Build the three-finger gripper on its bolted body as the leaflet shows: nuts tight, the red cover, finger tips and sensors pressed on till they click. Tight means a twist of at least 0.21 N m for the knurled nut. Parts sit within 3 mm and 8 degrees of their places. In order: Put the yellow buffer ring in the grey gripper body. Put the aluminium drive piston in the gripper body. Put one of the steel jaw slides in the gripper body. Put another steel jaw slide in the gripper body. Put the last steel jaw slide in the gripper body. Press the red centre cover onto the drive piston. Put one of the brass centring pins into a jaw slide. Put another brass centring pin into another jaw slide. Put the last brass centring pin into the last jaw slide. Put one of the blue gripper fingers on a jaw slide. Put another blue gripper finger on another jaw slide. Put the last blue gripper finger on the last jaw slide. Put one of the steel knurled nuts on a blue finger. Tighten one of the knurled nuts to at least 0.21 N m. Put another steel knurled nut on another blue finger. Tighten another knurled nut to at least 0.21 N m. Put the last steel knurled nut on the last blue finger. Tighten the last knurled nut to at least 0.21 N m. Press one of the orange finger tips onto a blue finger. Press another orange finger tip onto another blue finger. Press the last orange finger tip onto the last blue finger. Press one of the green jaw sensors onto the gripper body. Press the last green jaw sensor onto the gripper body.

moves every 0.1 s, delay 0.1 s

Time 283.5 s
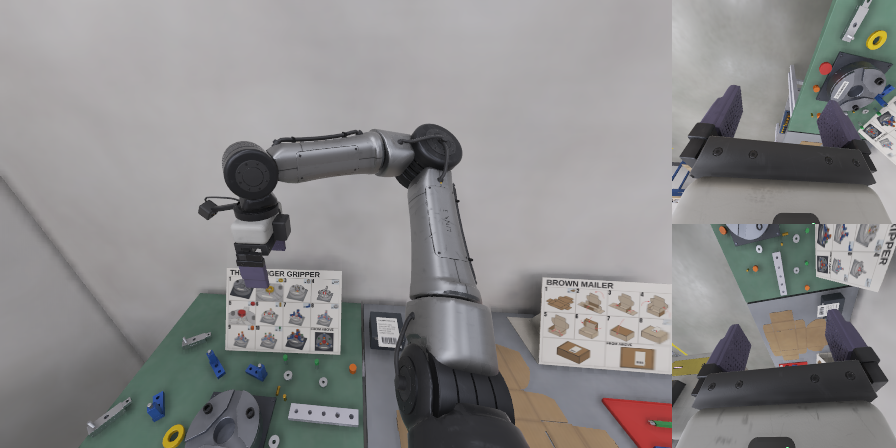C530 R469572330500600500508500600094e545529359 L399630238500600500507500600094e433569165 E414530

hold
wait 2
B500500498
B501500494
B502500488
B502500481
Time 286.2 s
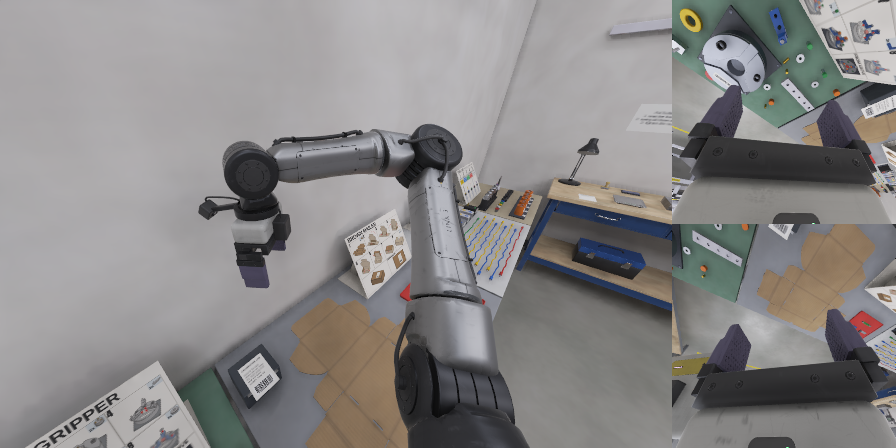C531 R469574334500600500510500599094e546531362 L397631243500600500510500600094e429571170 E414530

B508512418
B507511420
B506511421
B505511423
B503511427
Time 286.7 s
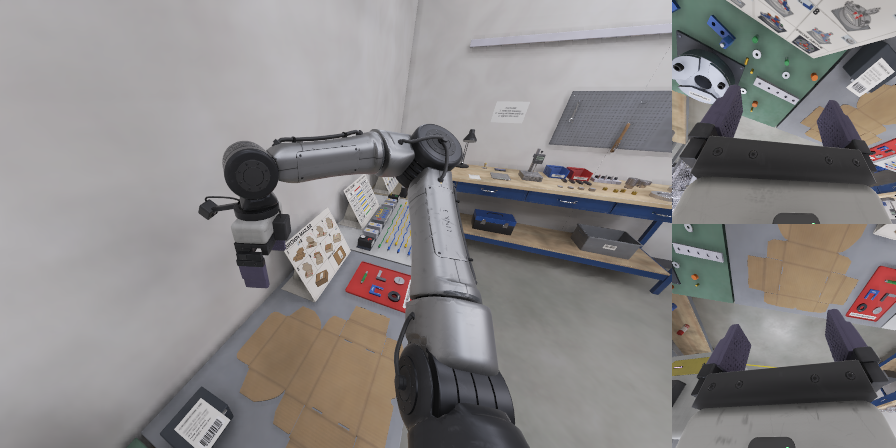C530 R471570332500600500510500600094e548528360 L399628241500600500509500600094e432567168 E414530

B503511430
B503510433
B501509437
B501507442
B501507447
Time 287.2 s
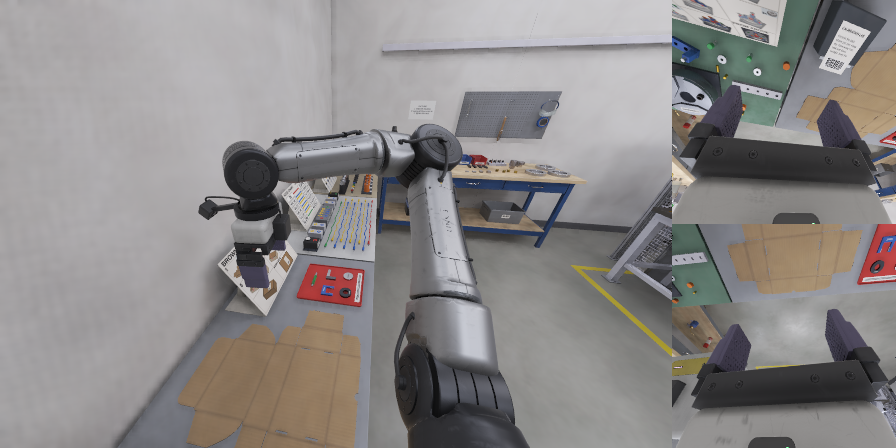C531 R471571333500600500510500600094e548528361 L398628243500600500509500600094e432568170 E414530

B500506451
B500505456
B500504462
B499504468
B499503473
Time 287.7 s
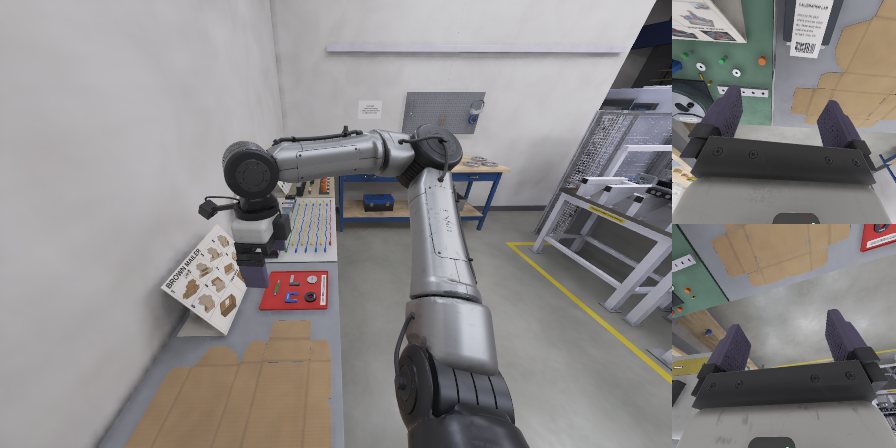C530 R470569332500600500508500600094e547527361 L400627241500600500508500600094e434566168 E414530

B500502479
B500502485
B500501491
hold
hold
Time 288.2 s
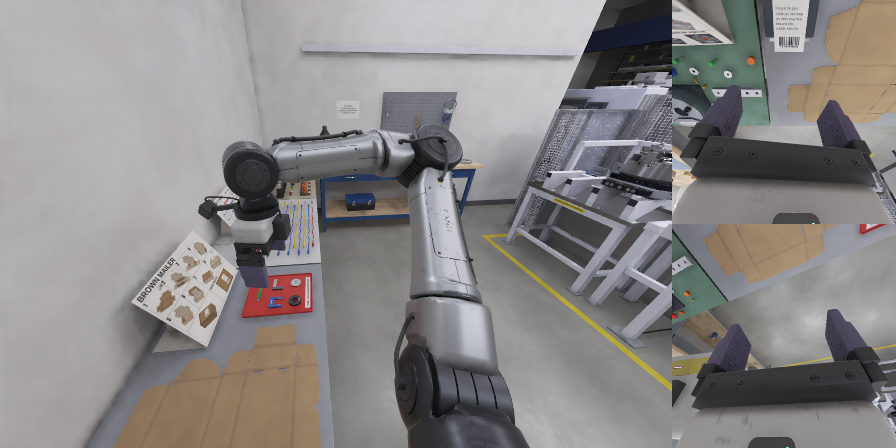C530 R470571332500600500507500600094e546528362 L400629240500600500507500600094e435568167 E414530

hold
hold
hold
hold
E506501
E520504
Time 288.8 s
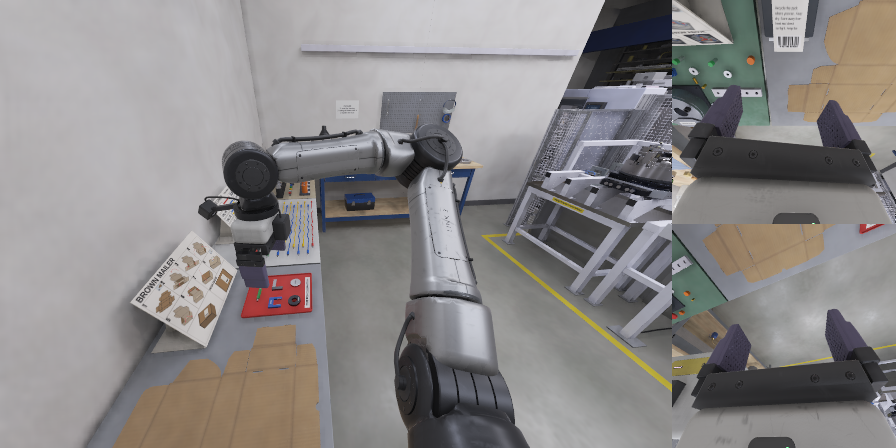C530 R469571332500600500507500600094e545528362 L400628240500600500507500600094e435568167 E414530

E541509
E566515
E590521
E612526
E631530
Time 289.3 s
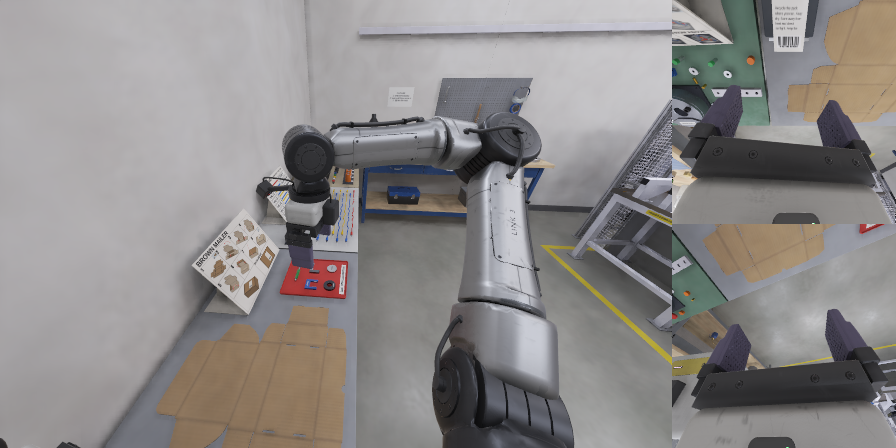C533 R486568332500600500527500596094e567525346 L400626256500600500527500596094e419565178 E432534

E648534
E662537
E672540
E678541
E680542
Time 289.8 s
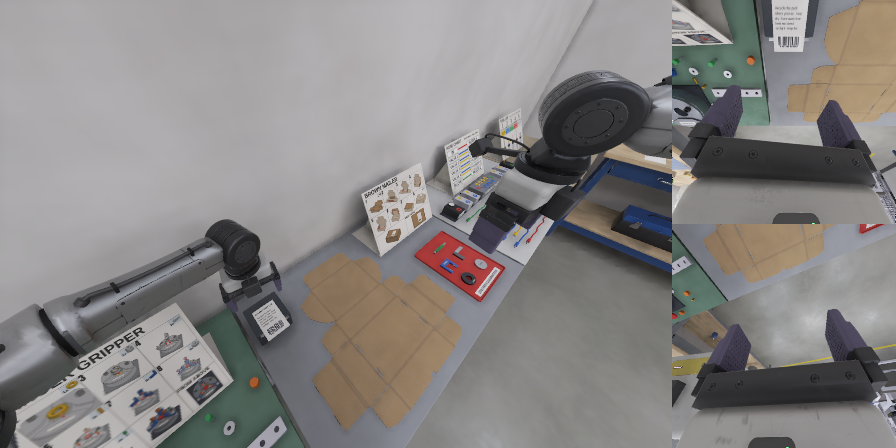C543 R571568313500600500586500551094e639525267 L455625318500600500586500551094e415565248 E475544

E679541
E673540
E663538
E650535
E634531
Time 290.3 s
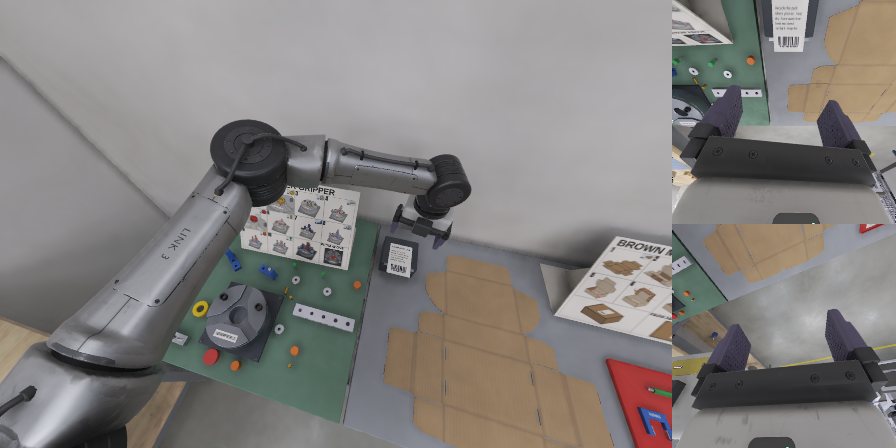C556 R613565224500600500590500457094e614522142 L553622323500600500590500457094e473562317 E535558

E615526
E593521
E569516
E543510
hold
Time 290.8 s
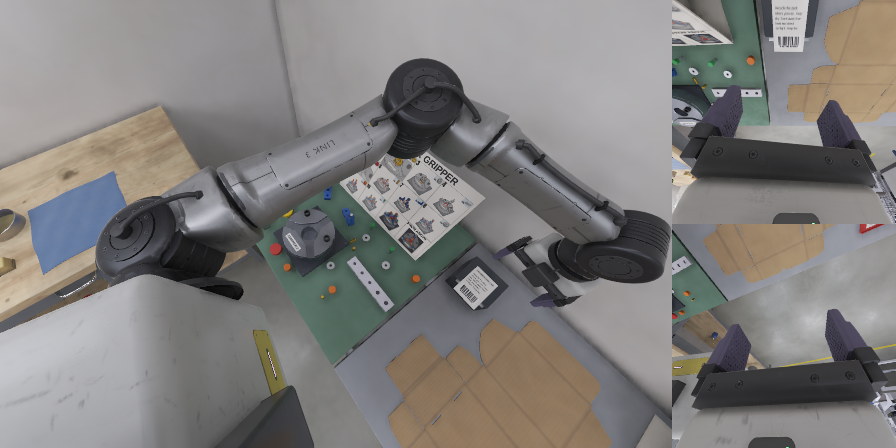C564 R583559160500600500545500411094e534517096 L595617276500600500546500411094e528556320 E567565

hold
hold
hold
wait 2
L499500501500500500469
L491499506500501500500
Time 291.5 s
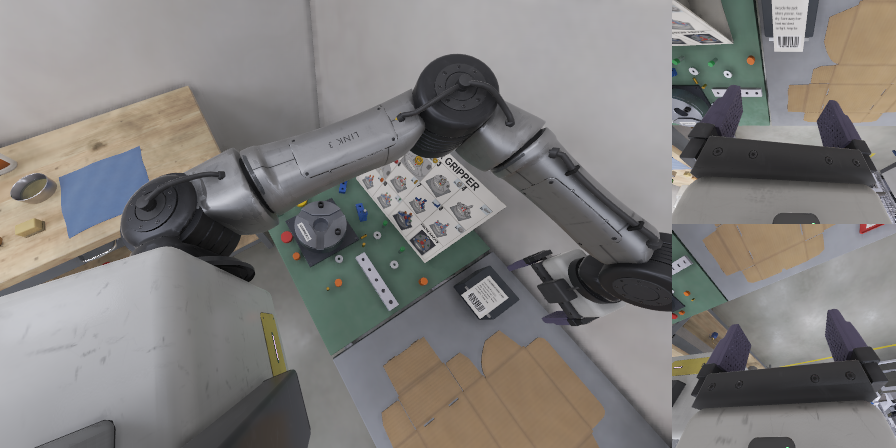C566 R575559152500600500535500406094e519516093 L599617265500600500536500407094e537556317 E570566

L481498514500503500500
L471500521500505500500
L464502526500505500500
L459504529500506501500e473494539
L457506530500507501500
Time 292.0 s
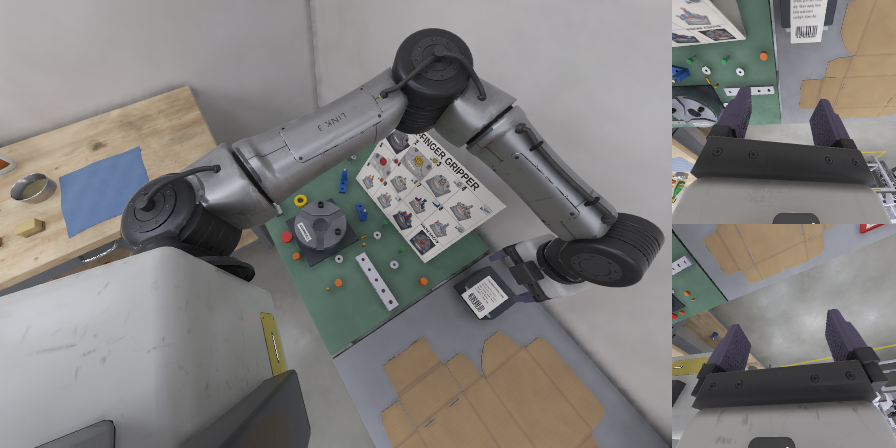C566 R575559152500600500535500406094e518516093 L587617274501600500530500405069e530554330 E570566

L457507531500506500500
L456507531500506500500
L456508531500507501500
L457509531500507501500e462500531
L457510531500506501500
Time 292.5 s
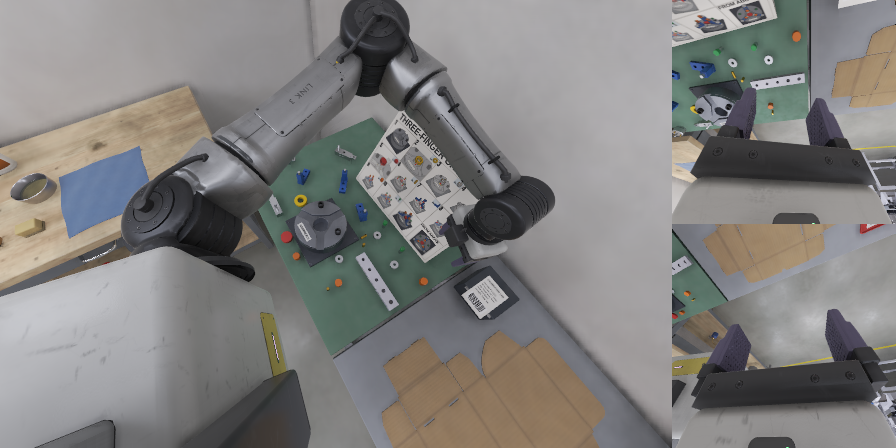C566 R575559152500600500535500406094e519516093 L563620290501600500518500402063e511554350 E570566

L457510531500506501500
L457511530500506501500
L457512530500506500500
L458512530500507500500
L458513530500507501500e449507517
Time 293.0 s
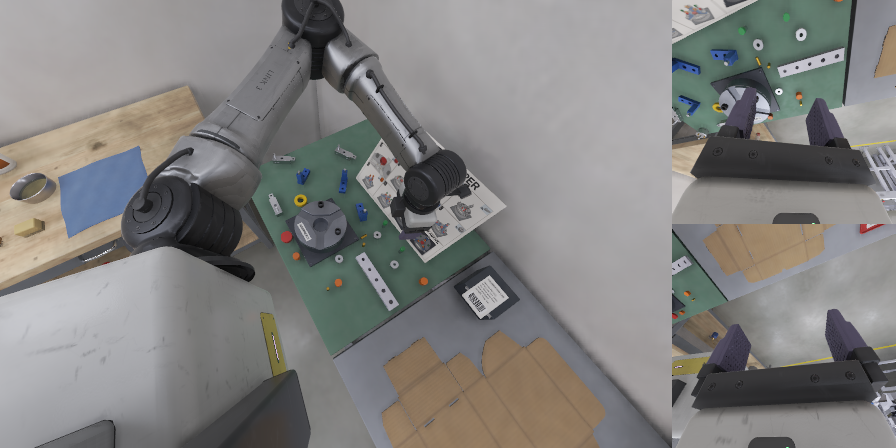C566 R575558152500600500535500406094e518516093 L537626308501600500505500400063e480559367 E570566

L458514530501506501500
L458514530501506500500
L458516529500506500500
L459517529500506500500
L460518529500506501500
